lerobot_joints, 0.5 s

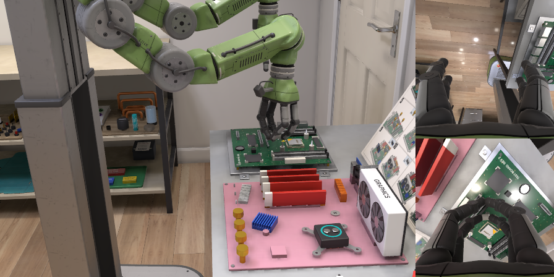R joints -28 0 35 67 122 142 16, 441 -18 76, -9 -11 -99, -72 69 -1, 0, tips 18 -6 146, 18 7 146, -18 14 147, -18 -12 147. L joints 24 -17 62 69 65 -154 138, 435 356 168, 0 0 -100, 13 -99 0, 126, tips 18 74 147, 18 -74 147, -18 -74 147, -18 74 147. Torso joints 779. Base. Camera 368 -1186 588, -8 91 -41, 100 7 -4
{"right_j1.pos": -28.3, "right_j2.pos": 0.1, "right_j3.pos": 35.4, "right_j4.pos": 67.0, "right_j5.pos": 121.7, "right_j6.pos": 141.6, "right_j7.pos": 16.2, "right_grip.pos": 0, "right_thumb_x.pos": 18.4, "right_thumb_y.pos": -6.1, "right_thumb_z.pos": 146.1, "right_index_x.pos": 18.4, "right_index_y.pos": 7.0, "right_index_z.pos": 145.8, "right_middle_x.pos": -18.4, "right_middle_y.pos": 14.5, "right_middle_z.pos": 146.6, "right_ring_x.pos": -18.4, "right_ring_y.pos": -11.8, "right_ring_z.pos": 146.9, "left_j1.pos": 24.1, "left_j2.pos": -17.1, "left_j3.pos": 62.5, "left_j4.pos": 69.4, "left_j5.pos": 64.9, "left_j6.pos": -153.6, "left_j7.pos": 138.4, "left_grip.pos": 100, "left_thumb_x.pos": 18.4, "left_thumb_y.pos": 74.0, "left_thumb_z.pos": 146.6, "left_index_x.pos": 18.4, "left_index_y.pos": -74.1, "left_index_z.pos": 146.5, "left_middle_x.pos": -18.4, "left_middle_y.pos": -74.1, "left_middle_z.pos": 146.5, "left_ring_x.pos": -18.4, "left_ring_y.pos": 74.1, "left_ring_z.pos": 146.5, "t1.pos": 778.8, "forward.pos": 0.0, "left.pos": 0.0, "turn_left.pos": 0.0}

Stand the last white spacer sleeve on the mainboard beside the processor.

{"right_j1.pos": -27.8, "right_j2.pos": -7.0, "right_j3.pos": 36.6, "right_j4.pos": 75.6, "right_j5.pos": 119.3, "right_j6.pos": 148.8, "right_j7.pos": 32.2, "right_grip.pos": 0, "right_thumb_x.pos": 18.4, "right_thumb_y.pos": -3.2, "right_thumb_z.pos": 144.9, "right_index_x.pos": 18.4, "right_index_y.pos": 3.7, "right_index_z.pos": 144.4, "right_middle_x.pos": -18.4, "right_middle_y.pos": 8.3, "right_middle_z.pos": 144.7, "right_ring_x.pos": -18.4, "right_ring_y.pos": -5.8, "right_ring_z.pos": 144.8, "left_j1.pos": 24.1, "left_j2.pos": -17.1, "left_j3.pos": 62.4, "left_j4.pos": 69.4, "left_j5.pos": 64.8, "left_j6.pos": -153.5, "left_j7.pos": 138.3, "left_grip.pos": 100, "left_thumb_x.pos": 18.4, "left_thumb_y.pos": 74.0, "left_thumb_z.pos": 146.6, "left_index_x.pos": 18.4, "left_index_y.pos": -74.1, "left_index_z.pos": 146.5, "left_middle_x.pos": -18.4, "left_middle_y.pos": -74.1, "left_middle_z.pos": 146.5, "left_ring_x.pos": -18.4, "left_ring_y.pos": 74.1, "left_ring_z.pos": 146.5, "t1.pos": 778.8, "forward.pos": 0.0, "left.pos": 0.1, "turn_left.pos": 0.0}
